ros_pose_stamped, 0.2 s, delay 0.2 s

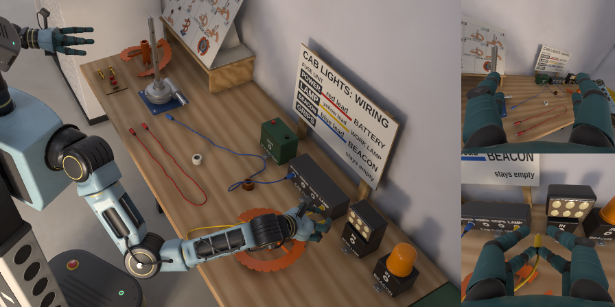R 349 -743 121, 78 -36 -51, -42 -91 0, 23, tips 19 -19 131, 19 20 131, -19 8 128, -19 -10 129. L 435 88 361, 53 -84 -7, -79 -53 31, 112, tips 19 66 131, 19 -66 131, -19 -66 131, -19 66 131. Base. Camera -453 -914 1180, 61 34 -72, 50 -87 1
right_pose: {position: {x: 0.3488, y: -0.7427, z: 0.1213}, orientation: {x: 0.848, y: -0.186, z: 0.485, w: 0.105}}
right_gripper: {position: 0.0232}
right_thumb: {thumb_x: 0.0185, thumb_y: -0.0194, thumb_z: 0.1308}
right_index: {index_x: 0.0186, index_y: 0.0201, index_z: 0.1310}
right_middle: {middle_x: -0.0186, middle_y: 0.0075, middle_z: 0.1275}
right_ring: {ring_x: -0.0186, ring_y: -0.0103, ring_z: 0.1286}
left_pose: {position: {x: 0.4355, y: 0.0879, z: 0.3611}, orientation: {x: 0.689, y: -0.247, z: 0.537, w: 0.419}}
left_gripper: {position: 0.1117}
left_thumb: {thumb_x: 0.0186, thumb_y: 0.0661, thumb_z: 0.1310}
left_index: {index_x: 0.0186, index_y: -0.0662, index_z: 0.1310}
left_middle: {middle_x: -0.0186, middle_y: -0.0662, middle_z: 0.1310}
left_ring: {ring_x: -0.0186, ring_y: 0.0662, ring_z: 0.1310}
base: {forward: 0.0000, left: 0.0000, turn_left: 0.000}

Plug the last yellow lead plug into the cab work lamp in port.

right_pose: {position: {x: 0.3407, y: -0.8067, z: 0.0690}, orientation: {x: 0.814, y: -0.222, z: 0.517, w: 0.144}}
right_thumb: {thumb_x: 0.0185, thumb_y: -0.0195, thumb_z: 0.1309}
right_index: {index_x: 0.0186, index_y: 0.0203, index_z: 0.1304}
right_middle: {middle_x: -0.0186, middle_y: -0.0054, middle_z: 0.1210}
right_ring: {ring_x: -0.0186, ring_y: 0.0060, ring_z: 0.1201}
base: {forward: 0.0001, left: -0.0001, turn_left: 0.000}
